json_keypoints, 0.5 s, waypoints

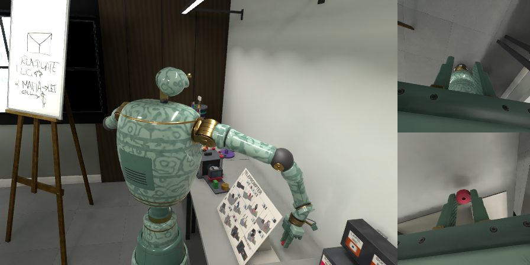R 155 -617 42, -14 21 -97, -85 -53 1, 25. L 428 606 185, 0 0 -100, 69 -73 0, 35. Base. Camera -870 -686 919, 82 45 -35, 49 -87 4
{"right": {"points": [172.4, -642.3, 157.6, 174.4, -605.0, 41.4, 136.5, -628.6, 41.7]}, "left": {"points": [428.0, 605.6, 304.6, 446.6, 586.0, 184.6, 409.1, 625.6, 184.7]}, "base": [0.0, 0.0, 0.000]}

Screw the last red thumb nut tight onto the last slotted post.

{"right": {"points": [210.1, -563.4, 324.6, 209.0, -530.9, 208.7, 190.1, -537.5, 208.7]}, "left": {"points": [428.0, 606.0, 304.4, 446.6, 586.3, 184.3, 409.1, 625.9, 184.4]}}
